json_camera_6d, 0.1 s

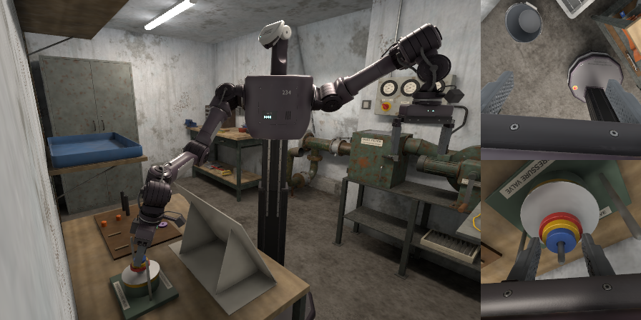R -302 290 751, -31 93 20, 14 25 -96, 48. L 490 -29 687, 0 97 26, -99 -3 11, 110. Base. Camera 1410, 0 -97 -25
{"right": {"position": [-0.302, 0.290, 0.751], "rotation": [0.942, 0.266, 0.205, 0.137, 0.254, -0.958], "gripper": 0.048}, "left": {"position": [0.490, -0.029, 0.687], "rotation": [-0.115, 0.253, -0.961, -0.993, -0.033, 0.111], "gripper": 0.110}, "base": [0.000, 0.000, 0.000]}

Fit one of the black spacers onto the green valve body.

{"right": {"position": [-0.301, 0.260, 0.745], "rotation": [0.938, 0.274, 0.211, 0.142, 0.253, -0.957], "gripper": 0.040}, "left": {"position": [0.489, -0.029, 0.686], "rotation": [-0.115, 0.252, -0.961, -0.993, -0.034, 0.110], "gripper": 0.110}, "base": [0.000, 0.000, 0.000]}
